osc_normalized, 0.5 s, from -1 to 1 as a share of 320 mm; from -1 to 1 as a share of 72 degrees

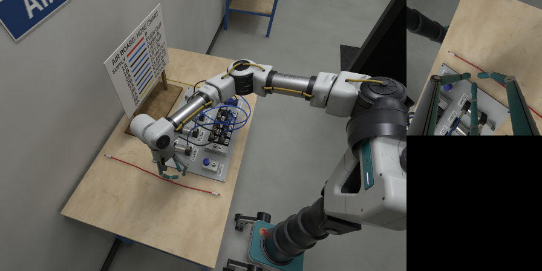R 550 -21 970, -31 0 -95, 95 0 -31, 20, tips 0 -16 199, 14 8 199, -14 9 199. Base. Camera 330 331 1841, 18 -53 -83, -95 -31 -1

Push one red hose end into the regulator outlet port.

[-0.023, 0.018, -0.253, 0.001, 0.004, 0.045, 0.77, 0.000, 0.000, 0.000, 0.000, 0.000, 0.000, 0.000, 0.000, 0.000, 0.000, 0.000, 0.000]
